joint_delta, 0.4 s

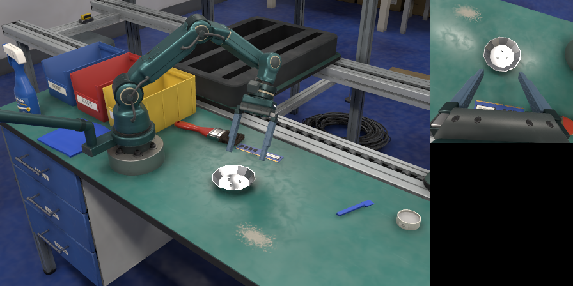R joints -58 49 82 -25 77 -33, 250 155 54, 14 -57 -81, -97 -23 0, 80. Camera 924 -651 718, -60 61 -52, 73 68 -3

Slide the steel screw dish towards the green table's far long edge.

R531518584470399528500
